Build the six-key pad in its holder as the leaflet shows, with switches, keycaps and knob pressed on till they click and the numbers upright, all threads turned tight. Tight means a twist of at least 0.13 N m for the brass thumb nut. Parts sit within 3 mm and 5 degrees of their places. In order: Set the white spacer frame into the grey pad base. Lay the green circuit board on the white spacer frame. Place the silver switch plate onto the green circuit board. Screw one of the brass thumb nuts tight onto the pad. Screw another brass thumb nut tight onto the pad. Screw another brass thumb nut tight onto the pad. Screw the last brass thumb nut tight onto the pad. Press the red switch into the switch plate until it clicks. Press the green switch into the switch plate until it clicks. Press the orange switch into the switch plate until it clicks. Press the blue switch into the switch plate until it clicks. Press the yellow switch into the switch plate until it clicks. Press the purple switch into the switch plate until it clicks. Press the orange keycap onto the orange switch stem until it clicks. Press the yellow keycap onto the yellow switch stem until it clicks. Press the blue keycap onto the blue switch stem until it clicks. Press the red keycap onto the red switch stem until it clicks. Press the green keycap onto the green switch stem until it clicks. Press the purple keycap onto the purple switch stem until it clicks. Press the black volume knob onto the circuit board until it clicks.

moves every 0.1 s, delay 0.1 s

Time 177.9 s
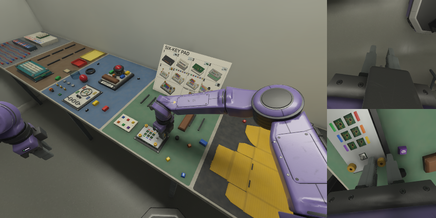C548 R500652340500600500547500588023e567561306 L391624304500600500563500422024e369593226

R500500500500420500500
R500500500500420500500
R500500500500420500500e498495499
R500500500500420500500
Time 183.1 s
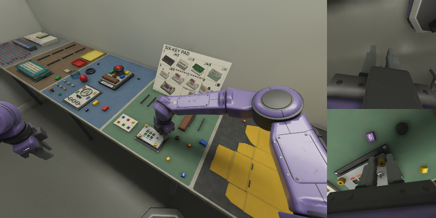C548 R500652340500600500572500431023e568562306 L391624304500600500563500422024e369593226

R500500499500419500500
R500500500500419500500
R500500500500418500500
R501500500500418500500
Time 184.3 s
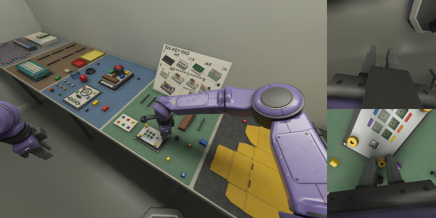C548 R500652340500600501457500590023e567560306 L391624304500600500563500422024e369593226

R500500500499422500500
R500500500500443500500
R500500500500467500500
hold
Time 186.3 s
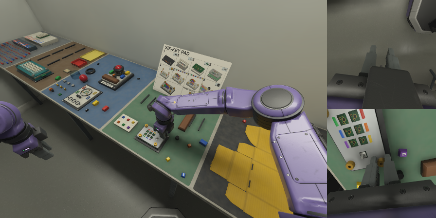C548 R500652340500600500565500576015e567561306 L391624304500600500563500422024e369593226

R500500499500575500500
R500500500500575500500
R500500500500575500500
R500500500500575500500
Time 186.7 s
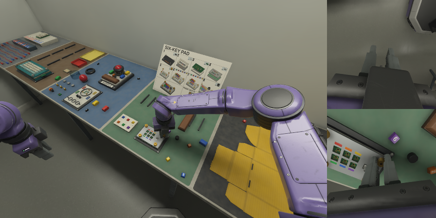C548 R500652340500600500600500505015e567561306 L391624304500600500563500422024e369593226

R500500500500575500500
R500500500500575500500
R500500499500572500500
R500500500500495500500
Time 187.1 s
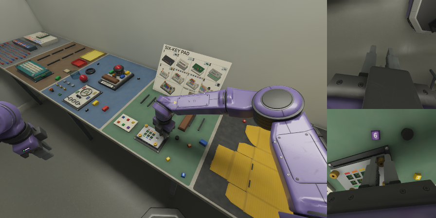C548 R500652340500600500572500431016e568562306 L391624304500600500563500422024e369593226

hold
R500500501500464500500
hold
hold
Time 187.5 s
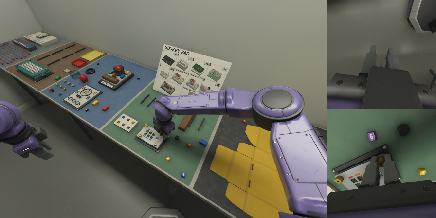C548 R500652340500600500573500432016e568562306 L391624304500600500563500422024e369593226

R500500500500498500510
R500500500500499500509
hold
hold
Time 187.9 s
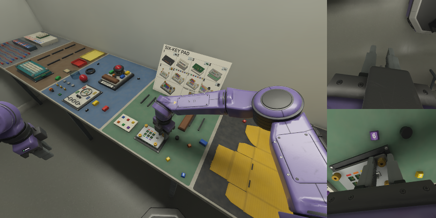C548 R500652340500600500575500434024e568562306 L391624304500600500563500422024e369593226

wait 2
R501489499 L507502508500504500500
R504479498500501500500 L517506518500510500500
R517468494500503500500 L530510532500518500500
R534465488500508500500 L542514544500525500497
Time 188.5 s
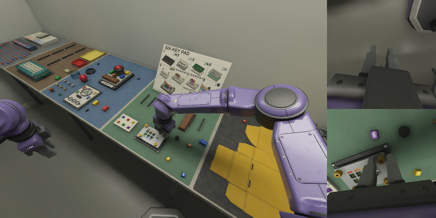C548 R500649340500600500575500434024e569561306 L394625307500600500558500419024e368592229

R553467482500518500500 L550517553500530500500
R567472476500529500500 L555518559501533500500
R575478472499534500500 L557519562502534500500e527414587
R579483470499536500500 L559520565502535500497e541435590
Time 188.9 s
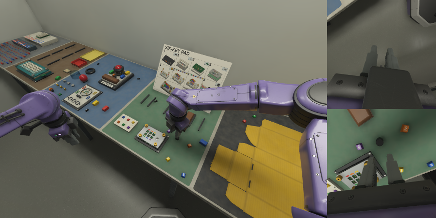C548 R519638334500600501556501417024e589551298 L411631325499600499526499403021e368563255

R580486469499534500500 L561521566502536499500
R580488469499534500500 L563522566501537499500
R580488469499533499500 L564523565501539498500
R580488468499533499500 L563523563501540498500
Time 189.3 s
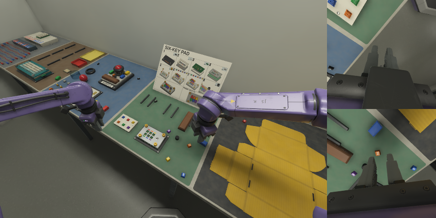C548 R545633324499600501522501402024e611550281 L429637346499600499487499401018e385553282

R580488468499533499500 L558523557501537498500e555520556
R580488468499533500500 L551522549502532499497e550524545
R580489469499533500500 L539522538502522499500e540525533
R579489469499533500500 L528520527
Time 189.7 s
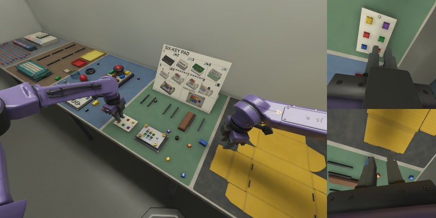C548 R567630316500600501491501400024e625554263 L444644361499600499455499411015e398557295

R578489469499532499500 L517514516
R576490469499532499500
R572491469498531500500
R567492471498529500500 L501501501
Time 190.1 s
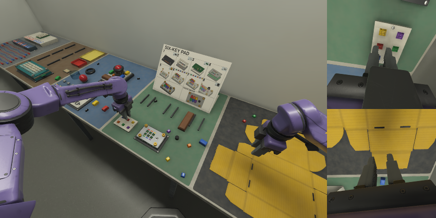C548 R594625306499600502454501411024e633586232 L449648367500600500449500414015e406562301

R556493476498524499500
R543495482499518499500
R527497489499511498500
R514499494499506499500
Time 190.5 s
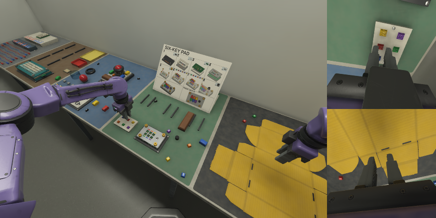C548 R609623300499600501436500423024e630594222 L449648367500600501449501414015e406562301

hold
hold
hold
hold
L501507500499500500494
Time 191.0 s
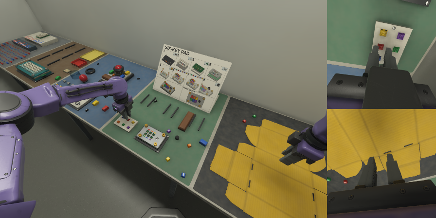C548 R611623299500600500434500425024e630594221 L449648367500600501449501414015e406562301

L503514500499501500500
L503519499
L502518499
L501512499
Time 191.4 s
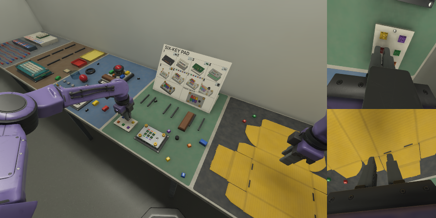C548 R611623299500600500434500425024e630594221 L450653367500600499448500415007e407565302

hold
L500502500
hold
L500500500500500500493
hold
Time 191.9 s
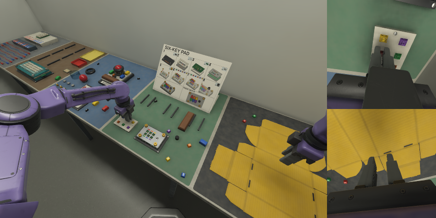C548 R611623299500600500434500425024e630594221 L450654367500600500448500415007e408565303

L500500500
hold
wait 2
L500491500
L503482498
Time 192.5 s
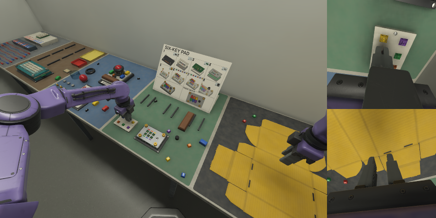C548 R611623299500600500434500425024e630594221 L450654367500600500448500415003e408565303

L515474490
L529473479
L545480467e507480499
L556489460e513484502
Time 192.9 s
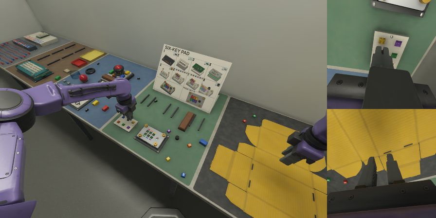C548 R611623299500600500434500425024e630594221 L458646362500600500448500415003e408559302

L558497458e518489505
L555500461500499500500
L544502468
L533501476
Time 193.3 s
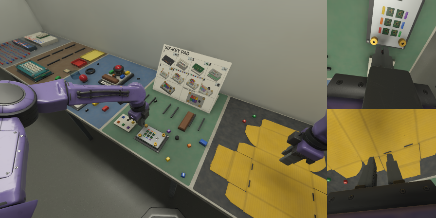C548 R611623299500600500434500425024e630594221 L473645351499600500448500414003e412556303

L520501485
hold
hold
hold
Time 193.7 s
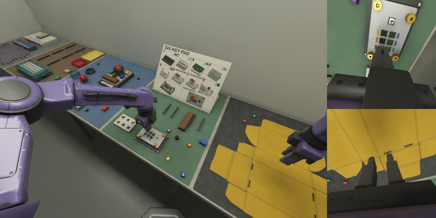C548 R611623299500600500434500425024e630594221 L480646346500600500449500414003e417554304

hold
L500505500
L500510500500501500500
L499513500
L499512501
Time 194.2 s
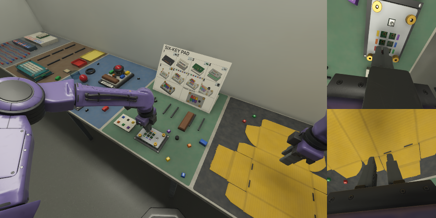C548 R611623299500600500434500425024e630594221 L480647346500600500448500414003e417555304

L499509501
L500506500
hold
L501502499
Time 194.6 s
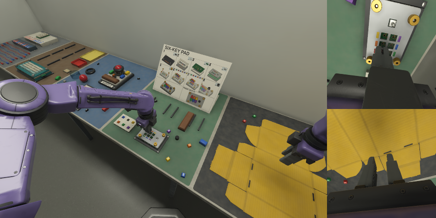C548 R611623299500600500434500425024e630594221 L480650346500600500448500415003e418556305

hold
L500501500
L499501500
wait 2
L499500499
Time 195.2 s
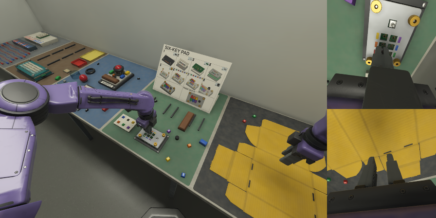C548 R611623299500600500434500425024e630594221 L480651346500600500448500415003e418557305

L500501499
L500501500
hold
L500501500
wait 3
L500504500
L500507500
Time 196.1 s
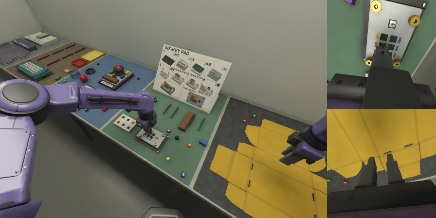C548 R611623299500600500434500425024e630594221 L480651346500600500448500415003e418557305

L500510500e499510502
L500512500e499510502
L500513500e500509502
hold
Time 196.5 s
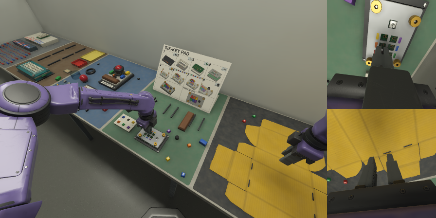C548 R611623300500600501434500425024e630594222 L480652347499600501448500415003e418558306

hold
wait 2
L500506500
L500501500499500499510
L500500500499500499507
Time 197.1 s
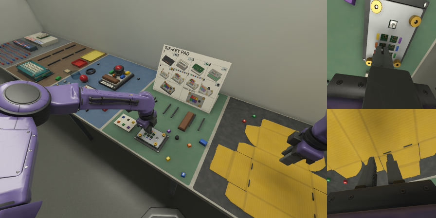C548 R611623300500600501434500425024e630594222 L480652347499600501448500415003e418558306

hold
R500499500
hold
L500500500
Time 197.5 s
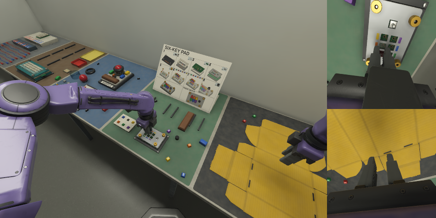C548 R611623299500600500434500425024e630594221 L480651346500600500448500415010e418558305

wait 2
L498491501
L493483502
L477479508
L459482514500500500503e471496488
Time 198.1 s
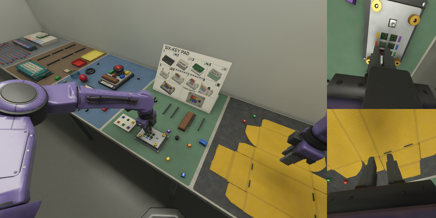C548 R611623299500600500434500425024e630594221 L479648346500600500448500415010e416555304

L441489521500500500503e463501485
L431495525499500500504e461507484
L430500525e465510485
L436504522
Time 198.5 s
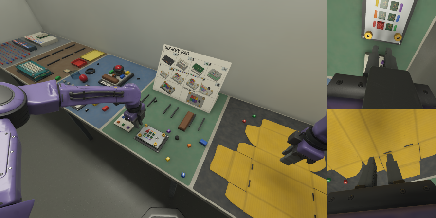C548 R611623299500600500434500425024e630594221 L461645353500600500448500415015e404557299

L451508517
L465511512
L480510507
hold
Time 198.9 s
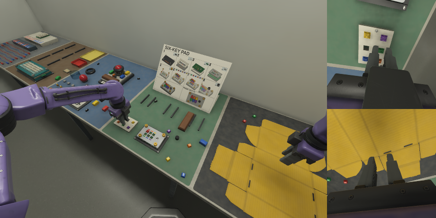C548 R611623299500600500434500425024e630594221 L447647358500600499448500415015e399559297

hold
hold
hold
L501506499501500500494
L502513499
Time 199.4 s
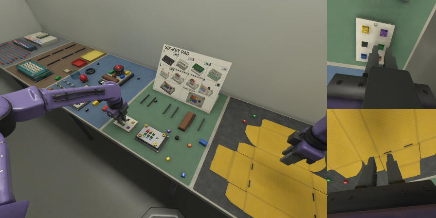C548 R611623299500600500434500425024e630594221 L444648359500600499448500415015e399560297

L502517498
L502516499
L501511499
L501506500
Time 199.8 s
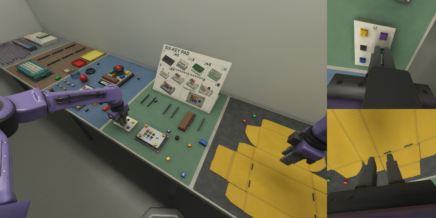C548 R611623299500600500434500425024e630594221 L445653358500600500448500415008e400562298

hold
hold
hold
L500500500500500500492
hold
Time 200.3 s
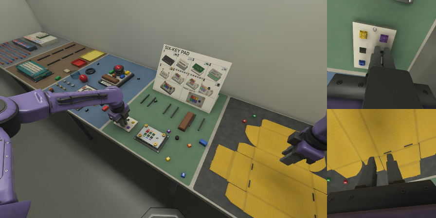C548 R611623299500600500434500425024e630594221 L445654358500600500448500415008e400562298

hold
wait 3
L500491499
L503482498
L516474492e500487497
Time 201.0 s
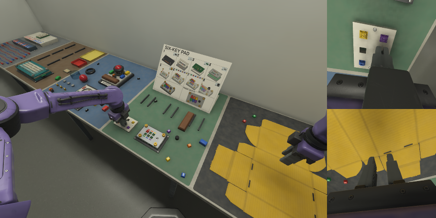C548 R611623299500600500434500425024e630594221 L445653358500600500448500415003e399561297

L532474484e506485500
L549480475e515485505
L560489469e524486510
L563496467e528489512
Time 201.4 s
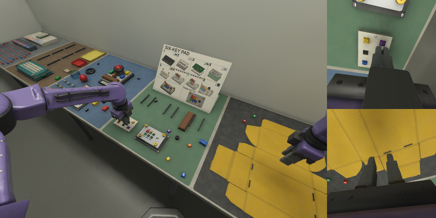C548 R611623299500600500434500425024e630594221 L453646354500600501448501415003e401557297

L560501469
L549502474
L536501481
L522501488
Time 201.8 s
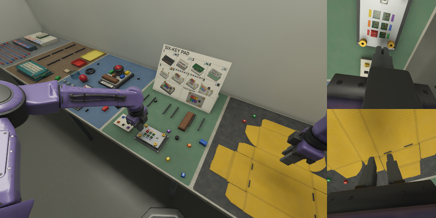C548 R611623299500600500434500425024e630594221 L473645344500600500448500415003e412553302

hold
hold
hold
hold
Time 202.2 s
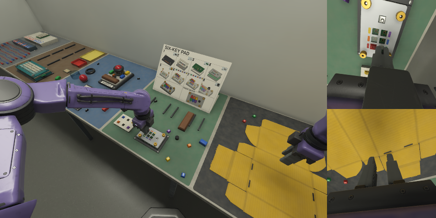C548 R611623299500600500434500425024e630594221 L477646342500600500448500415003e413553302

L500505500
L500510500
L500513500
L500512500
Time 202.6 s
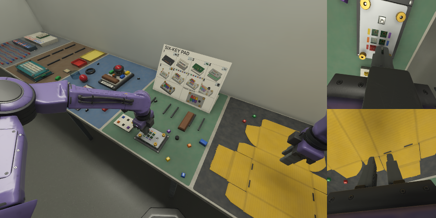C548 R611623299500600500434500425024e630594221 L477647342500600500448500415003e414554303

L500509500
L499506500
L500504500
hold
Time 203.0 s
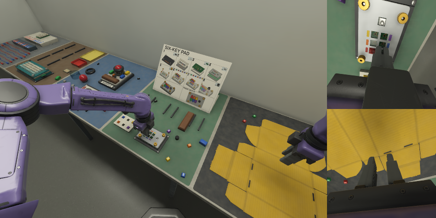C548 R611623299500600500434500425024e630594221 L477650342500600500448500415003e414555303

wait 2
L499500500
L498501500
hold
L499501499
